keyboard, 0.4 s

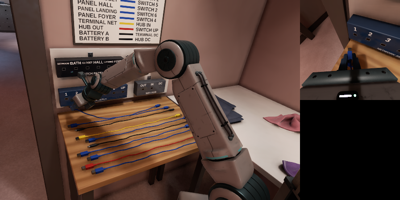R -292 459 765, -62 71 32, 47 1 88, 14. Base. Camera 555, 5 45 89, 99 -11 0

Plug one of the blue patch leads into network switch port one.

> a11 r18 s17 e19 x14
